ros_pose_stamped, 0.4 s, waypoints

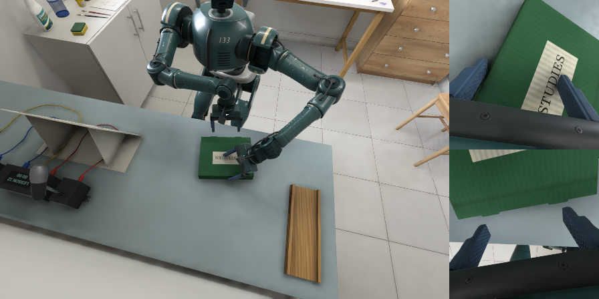R 367 190 79, 10 6 -99, 45 -89 -1, 100. L 507 271 36, 29 -61 -74, -78 -60 19, 95. Base. Camera 838 395 790, -46 -20 -87, -43 90 2
right_pose: {position: {x: 0.3673, y: 0.1904, z: 0.0794}, orientation: {x: -0.971, y: -0.233, z: -0.055, w: 0.016}}
right_gripper: {position: 0.0996}
left_pose: {position: {x: 0.5069, y: 0.2709, z: 0.0357}, orientation: {x: 0.852, y: -0.380, z: 0.272, w: 0.235}}
left_gripper: {position: 0.0952}
base: {forward: 0.0000, left: 0.0000, turn_left: 0.000}

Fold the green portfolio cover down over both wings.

right_pose: {position: {x: 0.3702, y: 0.1920, z: 0.0703}, orientation: {x: -0.972, y: -0.226, z: -0.057, w: 0.012}}
left_pose: {position: {x: 0.5060, y: 0.2706, z: 0.0331}, orientation: {x: 0.853, y: -0.380, z: 0.270, w: 0.235}}
left_gripper: {position: 0.0949}
base: {forward: 0.0000, left: -0.0001, turn_left: 0.000}
